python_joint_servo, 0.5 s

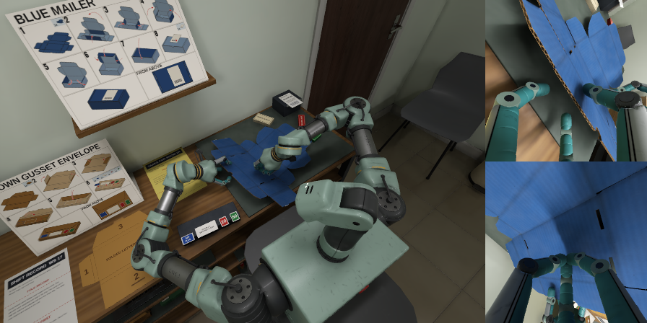R joints 99 40 -95 134 -141 91 122, 464 -105 79, 46 20 -87, -59 80 -13, 0, tips 0 -8 145, 7 4 147, -6 4 147. L joints 63 34 -56 97 -108 76 -52, 546 22 66, 11 -77 -63, 9 -62 78, 56, tips 0 36 146, 31 -18 147, -32 -18 147. Torso joints 286. Base. Camera -42 234 862, 57 -29 -77, -52 -85 -6
right.servo_j([1.720, 0.705, -1.658, 2.336, -2.463, 1.591, 2.134])
right.gripper.move(0.000)
right.move_thumb(0.000, -0.008, 0.145)
right.move_index(0.007, 0.004, 0.147)
right.move_middle(-0.006, 0.004, 0.147)
left.servo_j([1.107, 0.586, -0.977, 1.686, -1.878, 1.325, -0.907])
left.gripper.move(0.056)
left.move_thumb(0.000, 0.036, 0.146)
left.move_index(0.031, -0.018, 0.147)
left.move_middle(-0.032, -0.018, 0.147)
torso.move(0.286)
base.move(0.000, 0.000, 0.000)

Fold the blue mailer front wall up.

right.servo_j([1.719, 0.706, -1.657, 2.335, -2.461, 1.591, 2.132])
right.gripper.move(0.001)
right.move_thumb(0.000, -0.010, 0.146)
right.move_index(0.006, 0.005, 0.147)
right.move_middle(-0.006, 0.005, 0.147)
left.servo_j([1.132, 0.580, -1.026, 1.677, -1.920, 1.353, -0.897])
left.move_index(0.031, -0.017, 0.147)
left.move_middle(-0.031, -0.018, 0.147)
